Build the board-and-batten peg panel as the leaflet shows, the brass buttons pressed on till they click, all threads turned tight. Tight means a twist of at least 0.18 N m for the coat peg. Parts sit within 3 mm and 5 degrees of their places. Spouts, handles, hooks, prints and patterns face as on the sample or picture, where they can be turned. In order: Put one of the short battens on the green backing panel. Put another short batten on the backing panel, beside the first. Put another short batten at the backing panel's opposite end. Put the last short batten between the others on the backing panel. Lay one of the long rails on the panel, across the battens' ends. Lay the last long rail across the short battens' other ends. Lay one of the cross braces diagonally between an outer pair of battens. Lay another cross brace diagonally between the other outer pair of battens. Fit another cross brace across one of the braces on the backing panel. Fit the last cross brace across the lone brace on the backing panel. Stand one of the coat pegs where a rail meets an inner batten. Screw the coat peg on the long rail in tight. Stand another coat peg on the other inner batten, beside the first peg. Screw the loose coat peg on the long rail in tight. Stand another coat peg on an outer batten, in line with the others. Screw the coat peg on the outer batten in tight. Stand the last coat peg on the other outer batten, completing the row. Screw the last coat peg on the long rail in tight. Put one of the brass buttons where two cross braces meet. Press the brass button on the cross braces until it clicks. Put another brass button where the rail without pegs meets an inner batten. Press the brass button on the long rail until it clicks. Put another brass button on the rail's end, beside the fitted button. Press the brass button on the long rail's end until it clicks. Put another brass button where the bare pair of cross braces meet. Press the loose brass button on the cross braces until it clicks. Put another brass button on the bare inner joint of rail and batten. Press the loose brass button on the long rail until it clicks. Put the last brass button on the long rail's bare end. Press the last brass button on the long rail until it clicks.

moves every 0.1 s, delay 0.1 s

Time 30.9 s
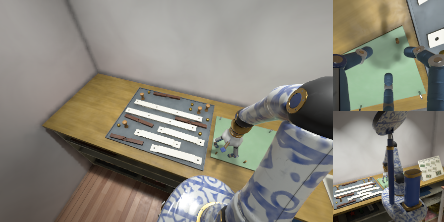C551 R572672327501600498475502597063t500460647i534520646m466520646e560542284

R443501503500515501500
R443501503501515501500
R443502503501515501500
R443503503501515501500
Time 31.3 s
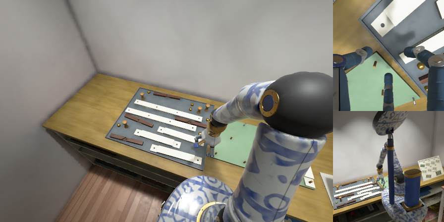C551 R548672328500600498497502600063t500460647i534520646m466520646e548541285

R443503504501514501500
R445503503501514501500
R451505502501513501500
R463509502500510501500
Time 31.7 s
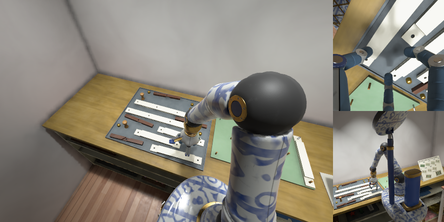C551 R524673330500600499518501598063t500460647i534520646m466520646e536543287

R477511502500506501500
R489508501
hold
hold
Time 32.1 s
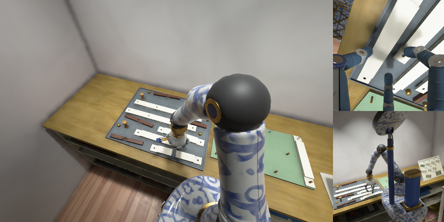C551 R513677330500600499528501596063t500460647i534520646m466520646e529546290

hold
hold
hold
R501502499
R501504498
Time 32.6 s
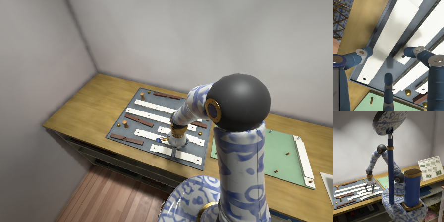C551 R513677330499600500528501596063t500460647i534520646m466520646e529546290

R502505498
R502505498
R501505498
R501506498
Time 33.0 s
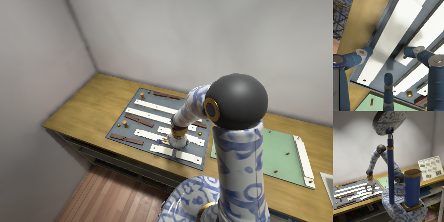C551 R513679330499600500528500596063t500460647i534520646m466520646e529546292

R501506499
R501506500
R500505500
R500505499
